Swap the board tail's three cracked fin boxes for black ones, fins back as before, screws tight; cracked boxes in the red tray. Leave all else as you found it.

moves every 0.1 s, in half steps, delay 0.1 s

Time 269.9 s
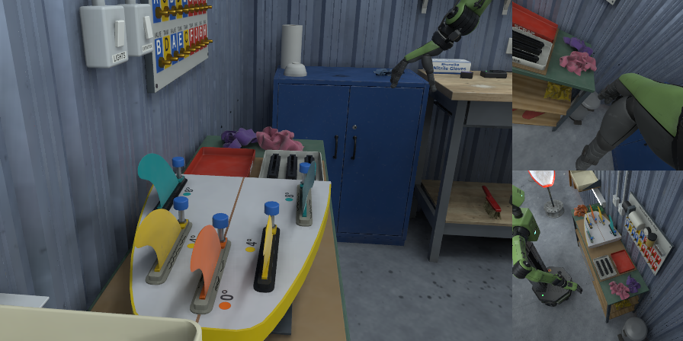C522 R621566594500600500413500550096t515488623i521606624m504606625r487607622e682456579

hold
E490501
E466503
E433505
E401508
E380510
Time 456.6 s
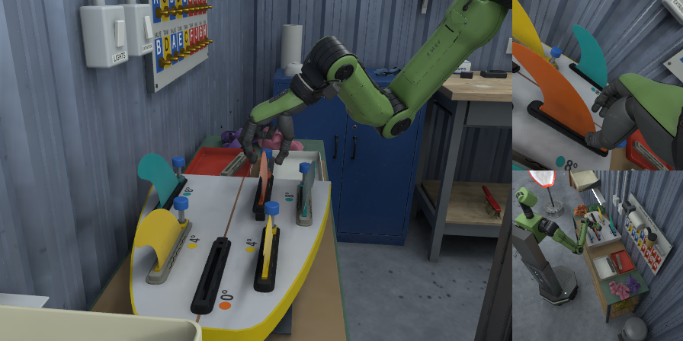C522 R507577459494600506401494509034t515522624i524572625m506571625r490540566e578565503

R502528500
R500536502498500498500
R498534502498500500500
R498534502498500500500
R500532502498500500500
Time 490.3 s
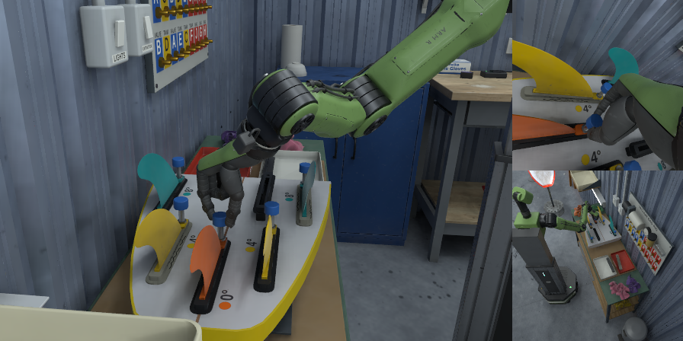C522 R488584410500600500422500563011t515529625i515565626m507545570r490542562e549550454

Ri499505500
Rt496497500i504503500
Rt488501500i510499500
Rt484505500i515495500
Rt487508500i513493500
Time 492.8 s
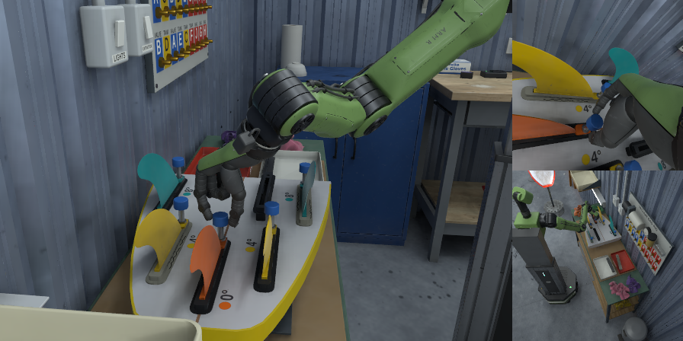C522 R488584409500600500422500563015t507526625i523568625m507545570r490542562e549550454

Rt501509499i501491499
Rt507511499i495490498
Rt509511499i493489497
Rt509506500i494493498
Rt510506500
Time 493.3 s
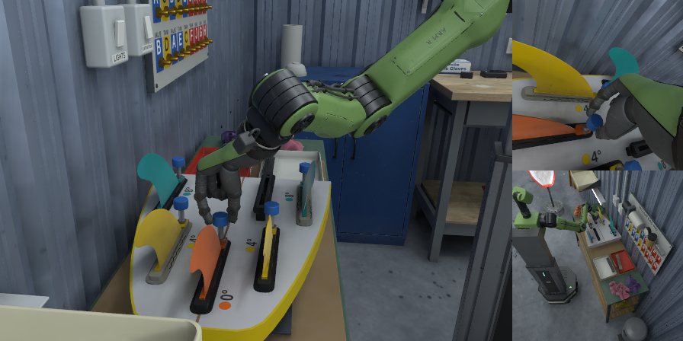C522 R488584409500600500422500563001t501536624i529558625m507545570r490542562e549550454

Rt511506499i495493497
Rt511507498i494493497
Rt511508497i493492496
Rt511509497i493491497
Rt511510497i495490497
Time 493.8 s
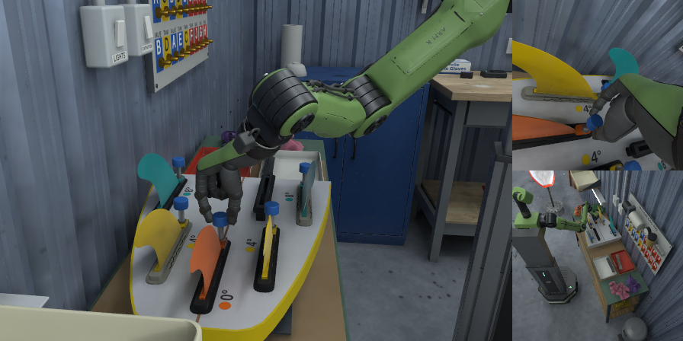C522 R488584409500600500422500563007t507531625i523563626m507545570r490542562e549550454

Rt510511497i497489497
hold
Rt503499499i498502499
Rt501496499i498505499
Rt500496500i499504500
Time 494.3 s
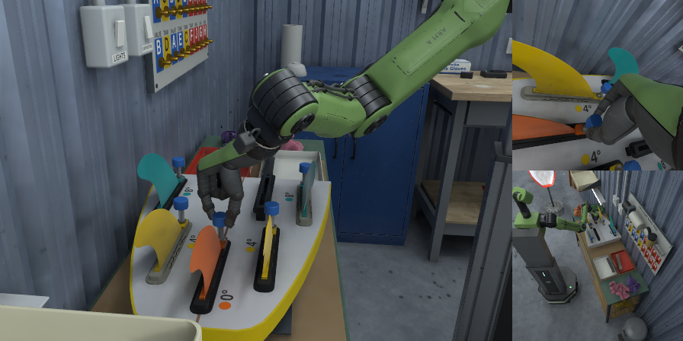C522 R488584409500600500422500563013t516528625i515566626m507545570r490542562e549550454

Rt494498500i505502500
Rt488501500i512498500
Rt484506500i515494500
Rt488508500i511492500
Rt496509500i503492500
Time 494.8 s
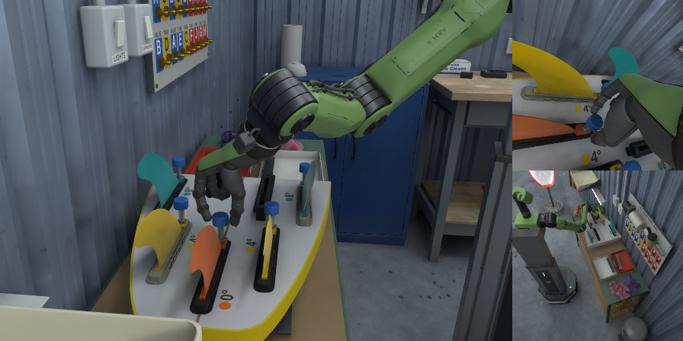C522 R488584409500600500422500563014t504527625i527566626m507545570r490542562e549550454

Rt505511499i497490498
Rt509512499i493489497
Rt510507500i495492498
Ri495493498
Rt510506499i495493497
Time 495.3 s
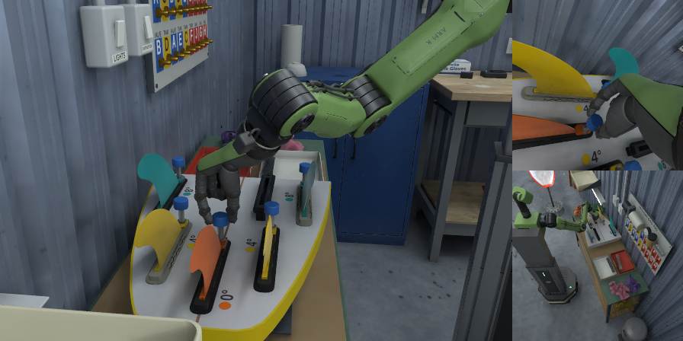C522 R488584409500600500422500563001t501536625i528559626m507545570r490542562e549550454

Rt511506498i494493497
Rt512507497i494492496
Rt512508497i493492497
Rt512509497i494491497
Rt511511497i495490497
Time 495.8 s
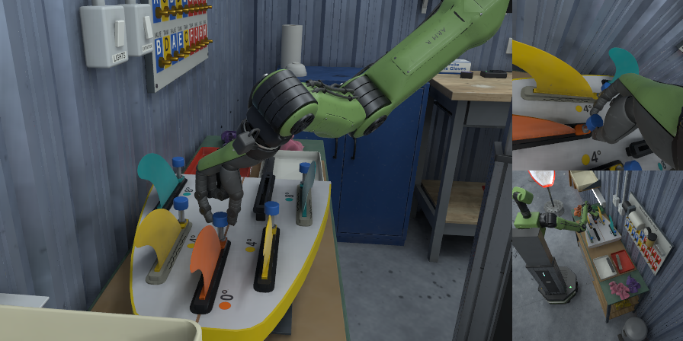C522 R488584409500600500422500563009t509530625i521564626m507545570r490542562e549550454

Ri497489497
Rt503500500i497501500
Rt502497500i499504500
Rt501496499i499505499
Rt498497499i503503499
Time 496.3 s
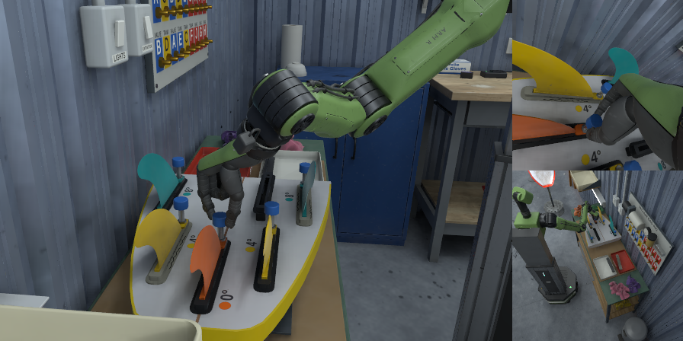C522 R488584409500600500422500563013t515528625i515566626m507545570r490542562e549550454

Rt490500500i509500500
Rt485504500i514496500
Rt485508500i513493500
Rt493508500i507492500
Rt502510499i499491499
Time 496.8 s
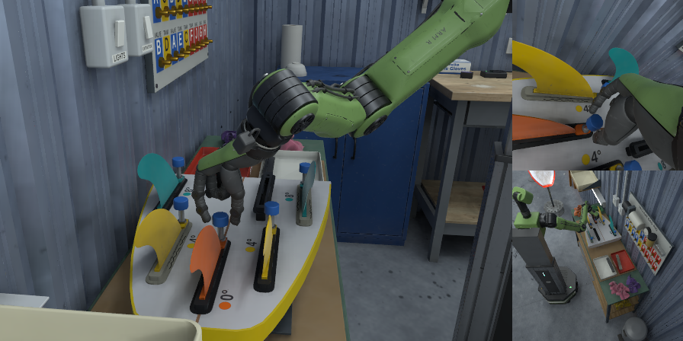C522 R488584409500600500422500563009t499530625i531564626m507545570r490542562e549550454

Rt508511499i494489498
Rt509510499i494489497
Rt509506500i495492498
Rt510506499i495493497
Rt511506499i494493497
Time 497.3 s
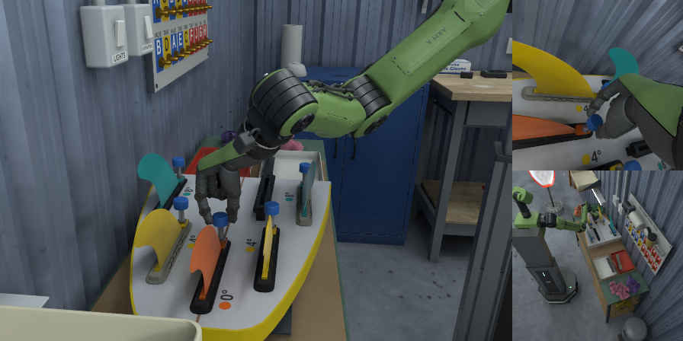C522 R488584409500600500422500563001t502536625i528559626m507545570r490542562e549550454

Rt511506498i493493497
Rt512507497
Rt512509497i494491497
Rt511510497i495490497
Rt510512497i496490497
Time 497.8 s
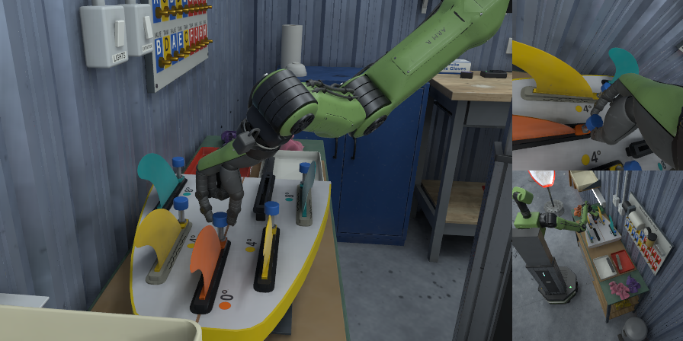C522 R488584409500600500422500563009t510530625i521563626m507545570r490542562e549550454

hold
Rt503498499i498503499
Rt502496499i499505499
Rt499496500i500505500
Rt493498500i506502500
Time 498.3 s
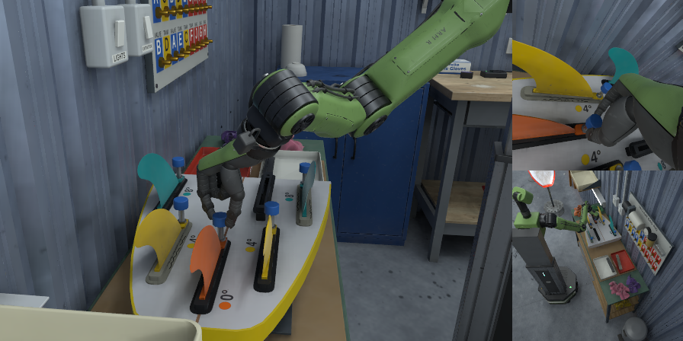C522 R488584409500600500422500563015t517526624i515568625m507545570r490542562e549550454

Rt486502500i512497500
Rt484507500i514493500
Rt490509500i510492500
Rt498510499i502492499
Rt506511499i496490498
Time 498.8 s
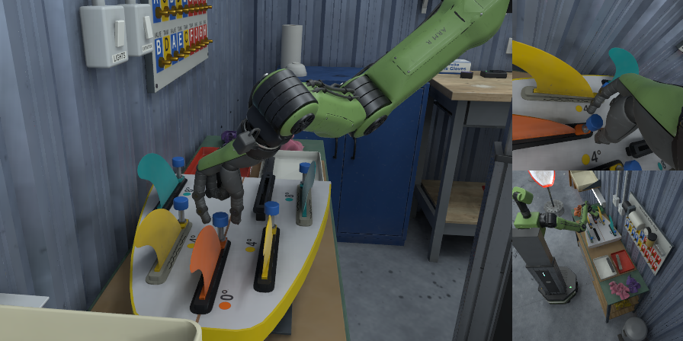C522 R488584409500600500422500563009t499530625i531563626m507545570r490542562e549550454

Rt509511499i494489497
Rt510506500i495492498
Ri495493498
Rt510505499i494493497
Rt511506498i494493497
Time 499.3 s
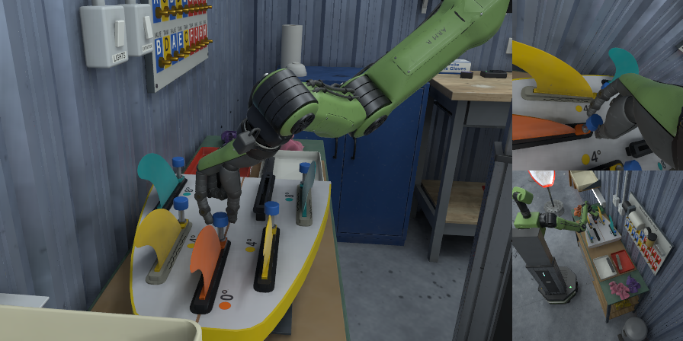C522 R488584409500600500422500563002t502535625i528559626m507545570r490542562e549550454

Rt512507498i494492497
Rt512508497i493492496
Rt512509497i494491497
Rt511511497i495490497
hold
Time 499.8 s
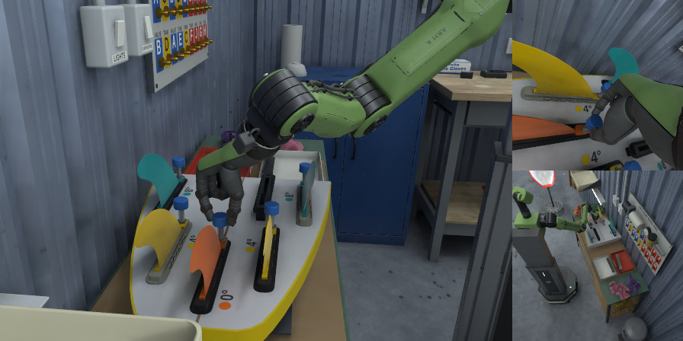C522 R488584409500600500422500563010t511530625i519564626m507545570r490542562e549550454

Rt503499500i498501500
Rt502496500i499504500
Rt501496500i499505500
Rt496497500i504503500
Rt488501500i510499500
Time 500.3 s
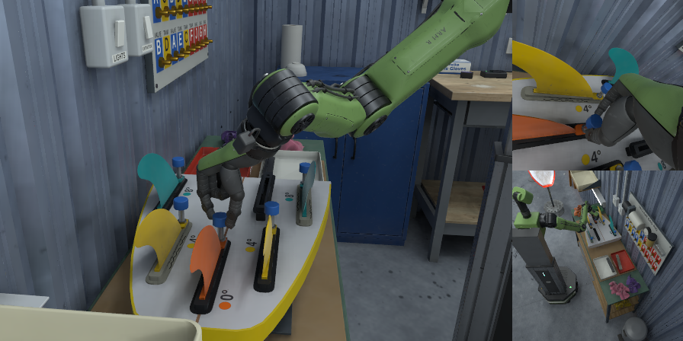C522 R488584409500600500422500563016t516526625i515569626m507545570r490542562e549550454

Rt484505500i514495500
Rt486508499i512493499
Rt495509499i506492499
Rt503510499i498490498
Rt509511499i494488498
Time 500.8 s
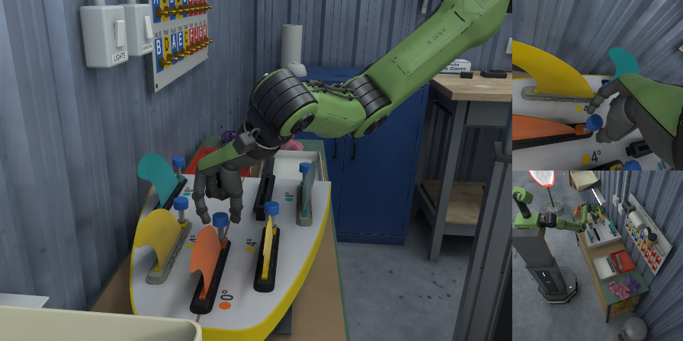C522 R488584409500600500422500563006t499532624i531562625m507545570r490542562e549550454

Rt510507500i494492498
hold
Rt510506499i495493497
Rt510506498i494493497
Rt511507498i493493497
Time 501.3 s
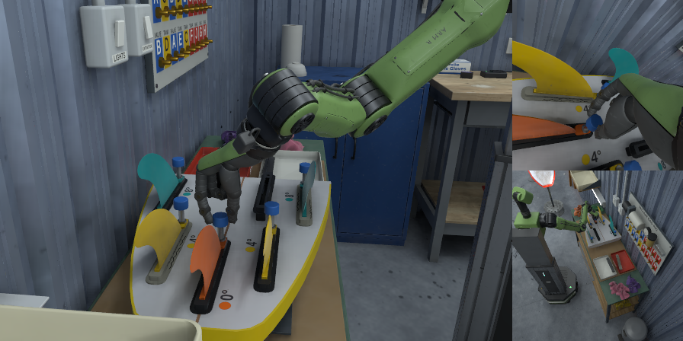C522 R488584409500600500422500563003t503534625i527560626m507545570r490542562e549550454

Rt512508498i494492497
Rt511509497i494491497
Rt511510497i495490497
hold
Rt504511497
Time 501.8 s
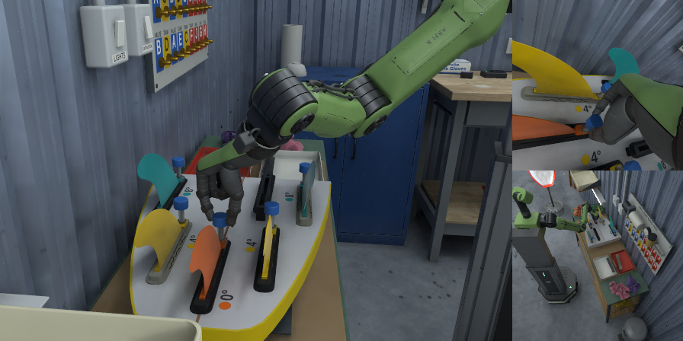C522 R488584409500600500422500563010t512529625i517564626m507545570r490542562e549550454

Rt503506498i500494498
Rt502499499i499502499
Rt502496500i499505500
hold
hold
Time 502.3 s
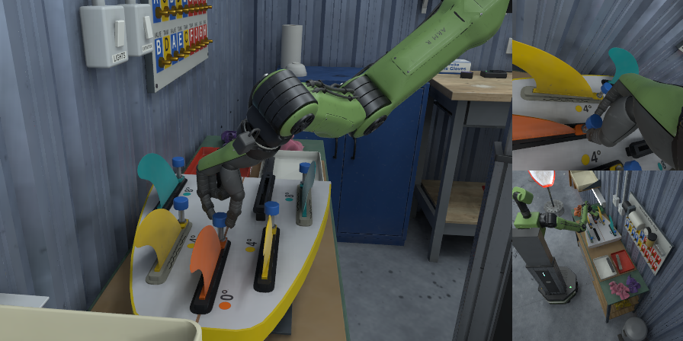C522 R488584409500600500422500563015t516526625i515568626m507545570r490542562e549550454

Rt499499500i500501500
Ri501501500
Rt500500499i500500499
Rt500499500m500499503r500499503
Rt499499500m500499504r500498504
Rt499501500i500499500r500498504
Rt499505500i500496500r500499502
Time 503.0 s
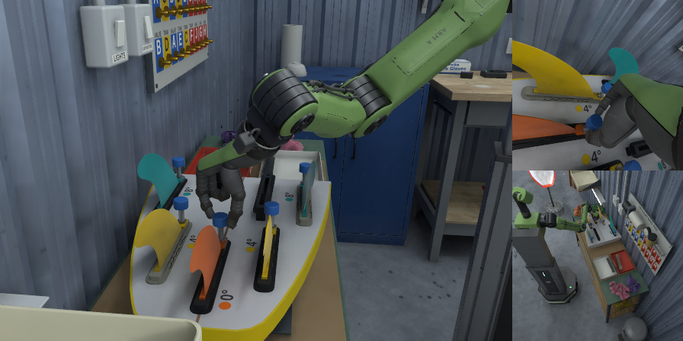C522 R488584409500600500422500563017t515524624i515569625m507543573r490541565e549550454

Rt500505500
Rt500505500i500496500
Rt501500500i500501500
Rt501504499i501496499r500500499
Rt501508498i502492498m500500497r500500497
Rt500510497i501490498
Rm500500497r500500497
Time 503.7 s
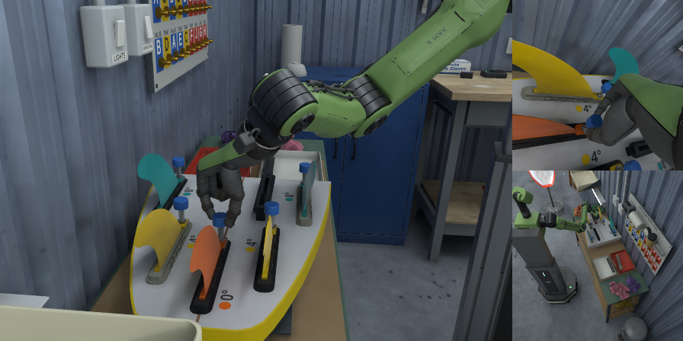C522 R488584409500600500422500563010t515529624i516565625m507544571r490540564e549550454

Rt501510498m500500497r500500497
Rm500500497r500500497
Rm500500497r500500497
hold
Rm500500497r500501497
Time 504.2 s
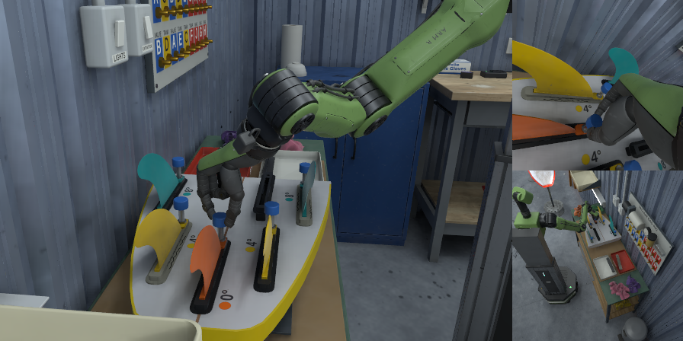C522 R488584409500600500422500563010t515529624i515565625m507544567r490540560e549550454

hold
Rm500500497
Rm500501498r500501499
hold
hold
Rm499501499r500501499
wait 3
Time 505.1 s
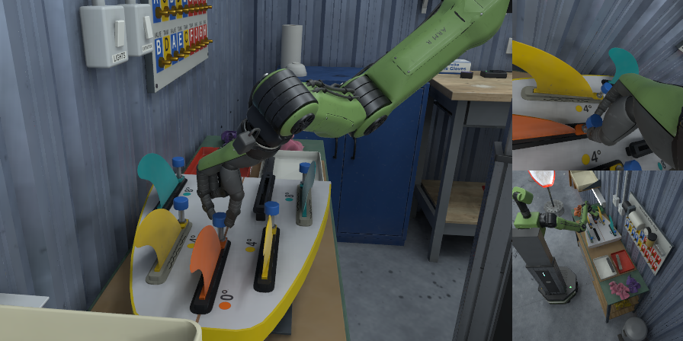C522 R488584409500600500422500563011t515529624i515565625m506546563r490543556e549550454

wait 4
Rt500508498i501492498m500500501r500500501
Rt500498500i500502500m500500502r500499502
Rt500495500i501505500m500500503
Rt495496500i505504500r500499502
Rt489500500i511500500m500500502r500500502
R500500500t485505500i513495500m500500502r500500502
Rt488508500i511493500
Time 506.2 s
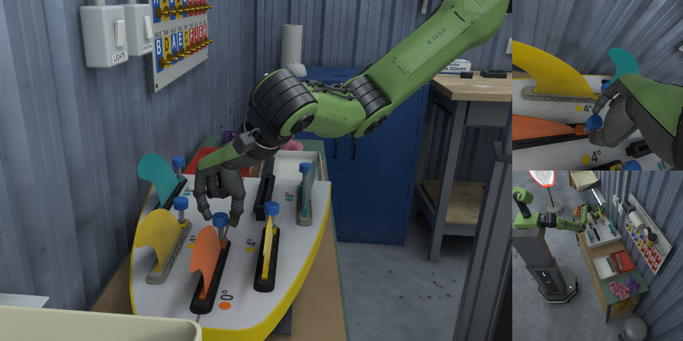C522 R488584409500600500422500563016t507526625i524569625m506545566r490542559e549550454

Rt496509500i504492500r500500501
Rt504511499i497490498m500500501r500500501
Rt509512499i494488497
Rt510507500i495492498r500500501
Rm500500501
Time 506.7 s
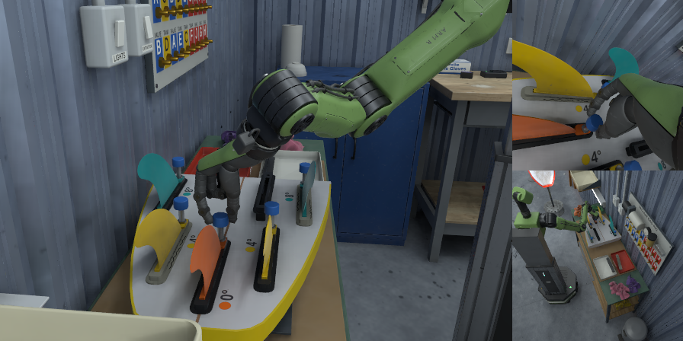C522 R488584409500600500422500563001t501536625i529559625m506545568r490542560e549550454

Rt510506499i495493497
Rt510506498i494493497
Rt511507498i493493497
Rt512508498i494493497
Rt512509497i494492497
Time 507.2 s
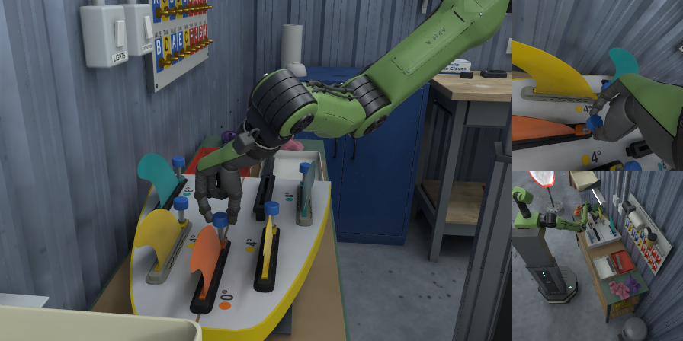C522 R488584409500600500422500563008t507531625i522563626m506545569r490542561e549550454

Rt511511497r500500501
Rt510511497i497490497
Rt504500500i497501500
Rt502497500i498504500
Rt501496499i499505499
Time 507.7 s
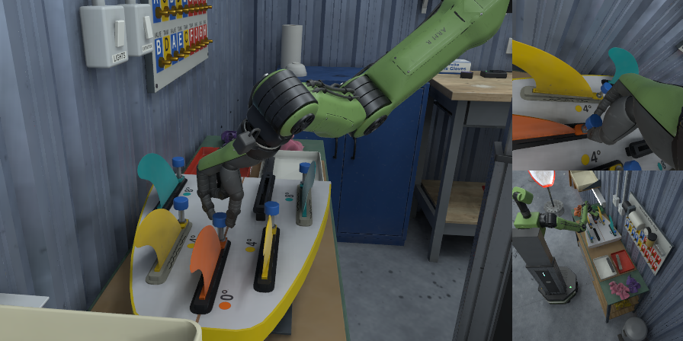C522 R488584409500600500422500563013t514528625i515566626m506545569r490542562e549550454

Rt498497499i503504499
Rt492500500i509501500
Rt487504500i513496500
Rt487507500i513493500
Rt493508500i507492500
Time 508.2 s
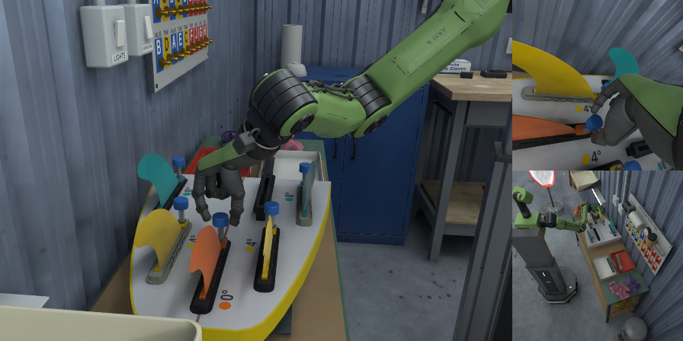C522 R488584409500600500422500563012t502529625i529566625m506545569r490542562e549550454

Rt501510499i500491499
Rt507512499i494489498
R500500500t509511499i494489497
Rt509506500i495493498
Rt510505499
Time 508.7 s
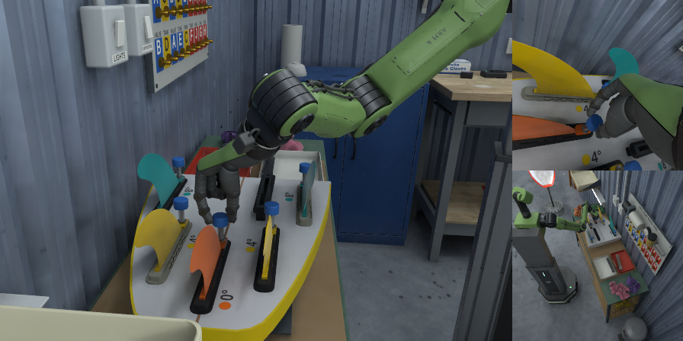C522 R488584409500600500422500563000t502536625i528559625m506545569r490542562e549550454

Rt510505499i494494497
Rt511506498i494494497
Rt511507498i494493497
Rt511509497i494492497
Rt511510497i495491497
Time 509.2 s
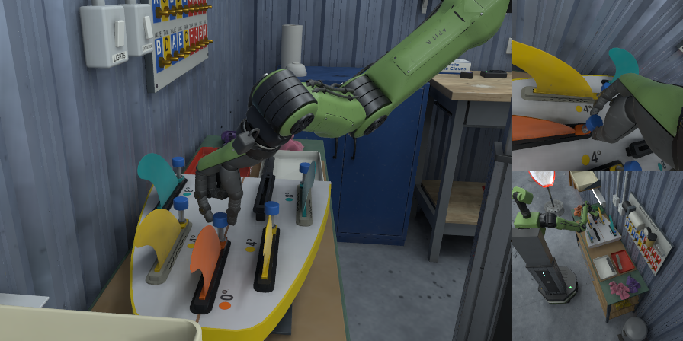C522 R488584409500600500422500563009t508531625i521563625m506545569r490542562e549550454

Rt510511497i496491497
hold
Rt503499500i497503500
Rt502496500i499506500
Rt500496500i500505500
